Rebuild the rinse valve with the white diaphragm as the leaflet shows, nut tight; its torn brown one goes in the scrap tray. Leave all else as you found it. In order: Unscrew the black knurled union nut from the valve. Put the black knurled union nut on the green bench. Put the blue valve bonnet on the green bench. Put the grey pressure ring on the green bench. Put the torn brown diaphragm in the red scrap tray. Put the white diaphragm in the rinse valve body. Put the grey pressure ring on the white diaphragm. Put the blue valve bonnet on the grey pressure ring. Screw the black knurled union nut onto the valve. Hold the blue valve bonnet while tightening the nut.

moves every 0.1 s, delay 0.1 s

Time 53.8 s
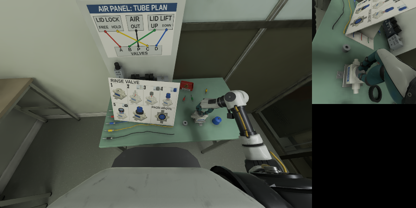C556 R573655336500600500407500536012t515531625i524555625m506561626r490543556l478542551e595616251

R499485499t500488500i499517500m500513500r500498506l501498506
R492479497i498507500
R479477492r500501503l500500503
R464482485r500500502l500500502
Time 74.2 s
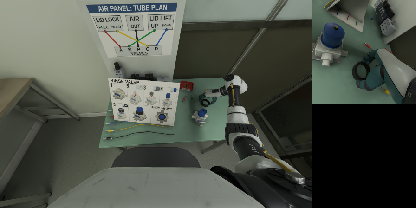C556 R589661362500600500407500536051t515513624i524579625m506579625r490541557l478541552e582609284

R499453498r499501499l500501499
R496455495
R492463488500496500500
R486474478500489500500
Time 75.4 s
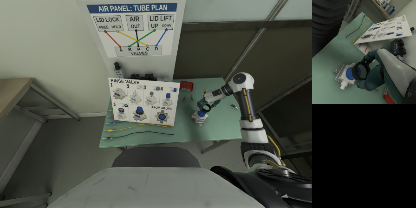C556 R574640337500600501400500496051t515513624i524579625m506579625r490542556l478542551e594612266

R498500499
hold
hold
R499505500
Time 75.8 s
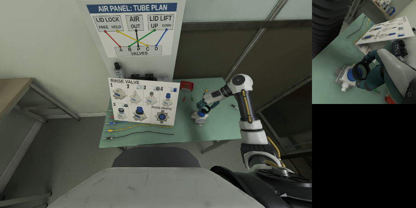C556 R574641336500600500400500495051t515513624i524579625m506579625r490542556l478542551e593612265

R499512500
R499516500
R499515500
R499515499
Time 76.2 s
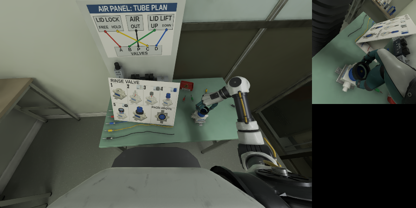C556 R574646336499600500400499495051t515513624i524579625m506579625r490542556l478542551e592614264

R499515499
R499515499
R499513499500501499500
R499509500500506499500t503522496r500501500
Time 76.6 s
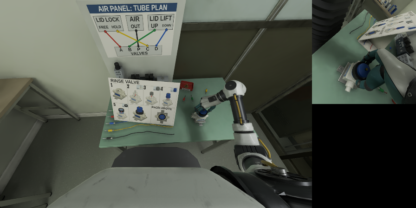C556 R574653336499600500400499495051t515513624i524579625m506579625r490542556l478542551e589616264

R500505500501512500500
R500501499501515500500
R499500497500515500500
R498499498500514500500
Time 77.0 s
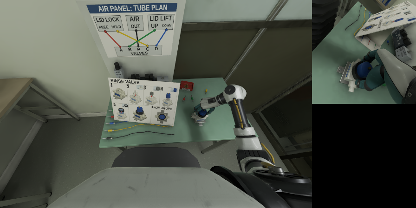C556 R574655336500600500401500511051t516513624i524580625m506579625r490543556l478542551e590617260

R498499499500514500500
R498499500500515500500
R498499500500515500500
R499499501501515500500
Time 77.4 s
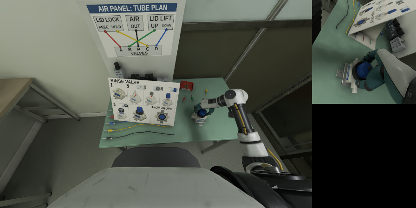C556 R574656336500600500405500532051t516513624i524579625m506579625r490543556l478542551e593616254

R500499501500515500500t500522496
R500499500500514499500
R499500499500514499500
R499500499501515500500
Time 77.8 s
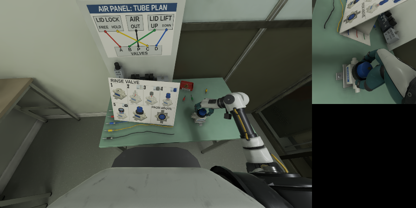C556 R574656337500600500414500550051t516513624i524579625m506579625r490543556l478542551e595616249

R499499499501515500500
R500499499500517500500
R499500500499520500500
R499500500499527499500
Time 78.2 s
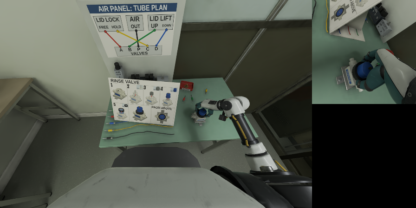C556 R574656336499600500428499569051t514513624i524579625m506579625r490543556l478542551e596616243

R499499500500531499500
R499499500500528499500t503523496
R499499500500520500500
R499499500500511500500
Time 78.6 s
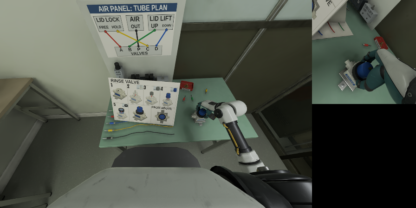C556 R574656336500600500459500591051t515513624i524579625m506579625r490543556l478542551e591620237

R499499500500504499500
hold
hold
R500499500t502517498i499492499m500492498
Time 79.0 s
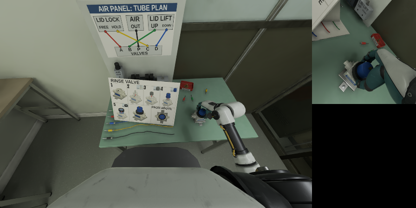C556 R574656336500600501465499594051t515513624i524579625m506579625r490543556l478542551e589622236

R501499501500500501500t500506500i499497500m500497500
R503498502501500502500t500499500i500501500m500501500
R505497504502500502500t499497500i500503500m500503500
R510496507505500503500t499496500i500505500m500505500
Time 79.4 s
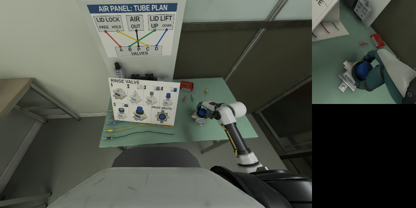C556 R575656337498600502465498594055t516511624i525581626m506580626r490543556l478542551e591621236

R511495510506500505500t499488500i499514500m500513500r500499502l501498503
R503496509506500505500t499488500i499511500r500498506l500499503
R489496506505500505500t500494500r500499504l501498506
R472498501503497503500l500499503
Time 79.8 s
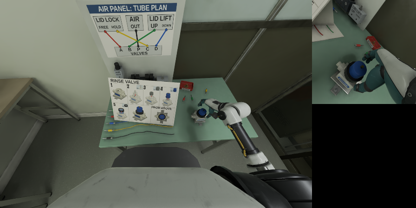C556 R577655340492599509465489593079t515499624i524593626m506592626r490541560l478541553e596616235

R461498500501494501500t500502500r500500502l501498503
R461498512501492500500l501499503
R471498528501492500500t503510501r500500502
R493499537501492500500t499512501r500500502
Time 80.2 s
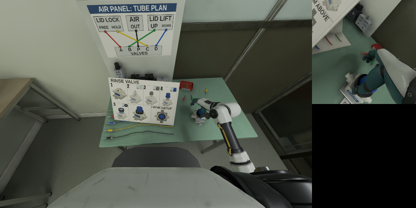C556 R564655343489599510458486590086t520492623i524593626m506593625r490541563l479539558e585624238

R514499534500492500500t493512501r500500502l500500501
R532500515500491499500r500500502
R537500493500491499500t488498500
R526501471500491499500t491492500r500499501
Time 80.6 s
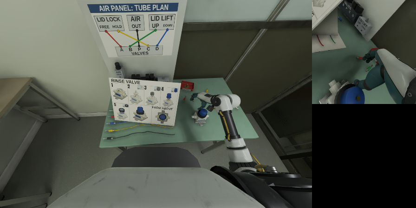C556 R570654352488599509449486585065t517514625i524593626m506593625r490541565l479539559e584624249

R506501459500491500500t496487499
R481499463500491500500t501488499
R463499475499492500500t507491500
R458499500499493501500t510497501
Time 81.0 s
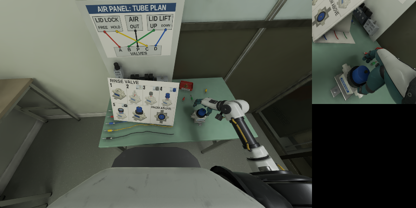C556 R569655340488599508438486577082t504496622i524593626m506593625r490540566l479539559e596615240

R464499521500493501500t512505502
R484499535500492500500t504509501
R507500537500491500500t496510501
R528500523501491500500t494508501
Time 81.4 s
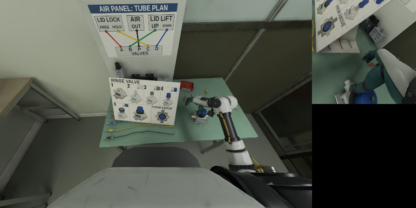C556 R560655347486599506431486571080t529499624i524593626m506593625r490540566l479539559e584625249

R539500502501491499500t490499500
R533502477500491499500t488491499
R518502460499491500500t491482499
R491501457499491500500t498481499
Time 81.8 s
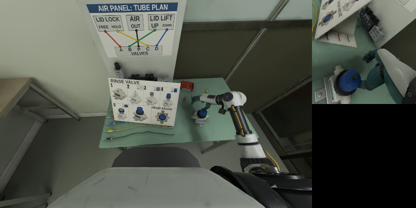C556 R572655345486599505423486562067t508511624i524593626m506593625r490540566l479539559e592618251

R470499466500492500500t506487500
R459499489500492500500t509495500
R460499512500492501500t509502501
R477499531500492501500t504507501
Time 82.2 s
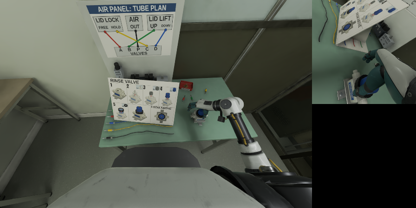C556 R561655337486599503416486553089t517489623i524593626m506593625r490540566l479539559e593618246

R498500538500491500500t496509502
R522499530500491499500t489508502
R538500514500490499500
R540501487500490499500t487490499
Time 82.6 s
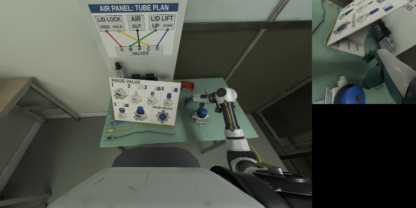C556 R563655348485599502412486544065t522513626i524593626m506593625r490540566l479539559e585622259

R528501465500491500500t492484498
R502499454500492500500t498486498
R482498457500491499500t504491498
R486499471500489496500t506497499
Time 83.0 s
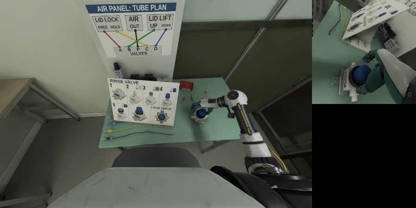C556 R568656335485599500407486533084t507495623i524593626m506593625r490540566l479539559e594615253

R503503487500487492500t507502500r500500501
R517505507501486490500t505504501
R522506520501486490500t503505502
R517505518499491494500
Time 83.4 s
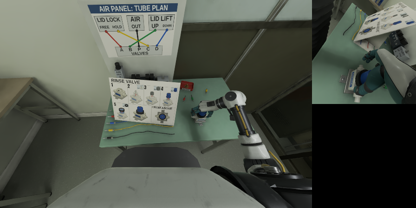C556 R572656333496600501401496515082t515497623i524593626m506593625r490541564l479539559e595616253

Rt500503501r500499502
R501501501499500499500r500500502
hold
hold
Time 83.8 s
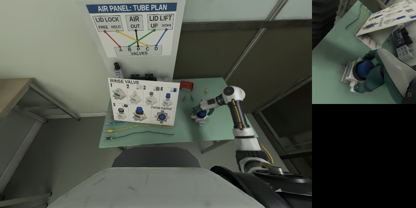C556 R574658336500600500400500510078t515500624i524593626m506593625r490540566l479539559e589618259

Rr500500499
Rr500500499
Rt500505500i500496500m500495500
hold
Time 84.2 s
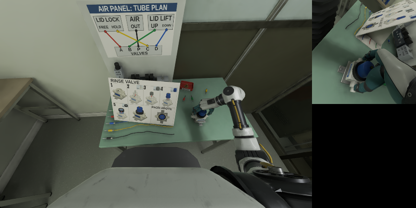C556 R574658336500600500400500510078t515500624i524593626m506593625r490540566l479539559e589618259

R499499499t500505500i500496500m500495500
Rt500504500i500496500m500495500
Rt500504500i500496500m500495500
Rt500504500i500496500m500495500
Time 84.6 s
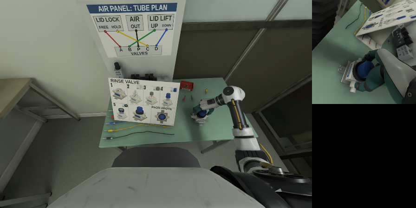C556 R574658336500600500400500510065t515507624i524588626m506586626r490540566l479539559e589618259

Rt500504500i500496500m500495500
Rt500504500i500496500m500495500
Rt500504500i500496500m500499500
Rt500504500i500495500
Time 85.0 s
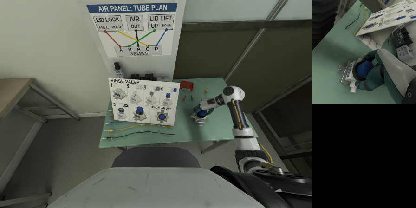C556 R574658336500600500400500510055t515511624i524582626m506581626r490540566l479539559e589618259

Rt500499500i500495500
Rt500506500i500497500m500496499
R499499499500501500500t501519498i499492499m500489498r500501498l500501498
R499499499500508500500t502531494i499486498m500484496r500500497l501500497
R499498499501516500500t502533492i499484497m500483495r500500497l501501497
R499498499501526500500t504534491i498483497m499482495r500500497l501501497
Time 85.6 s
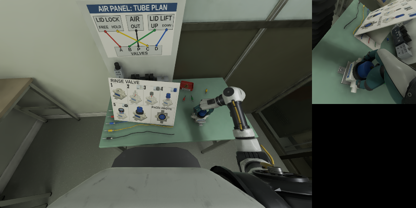C556 R574658336500600499401500517051t514514624i524580625m507580625r490540564l479539557e590618258

R499498500501533500500m499481495r500500497
R499499500500537500500t509534491r500500497l500500498
R499499500501539500500t511533491i496483497r500501497l500500498
R500499500501539499500t515534492l500500498
